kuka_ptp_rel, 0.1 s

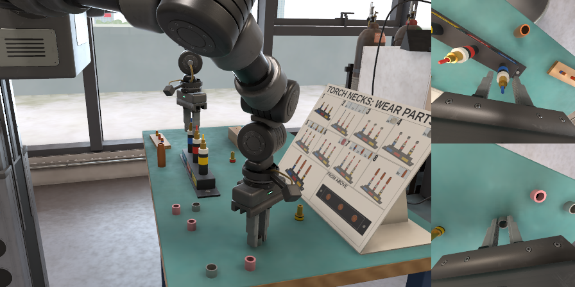R joints 82 48 -121 95 -53 -8 13, 470 -391 15, 0 0 -100, -85 -53 0, 20. L joints 94 8 -119 112 -62 -6 29, 421 84 110, 0 0 -100, -31 95 0, 42. Torso joints 828. Base. Camera 240 -972 414, 23 92 -31, 97 -24 1

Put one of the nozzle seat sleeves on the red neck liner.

R: PTP_REL {A1 0.60, A2 0.33, A3 0.17, A4 0.71, A5 -0.63, A6 0.04, A7 0.32}
R: GRIP(15.6)
L: PTP_REL {A1 0.56, A2 0.18, A3 0.67, A4 0.62, A5 -0.61, A6 0.46, A7 2.98}
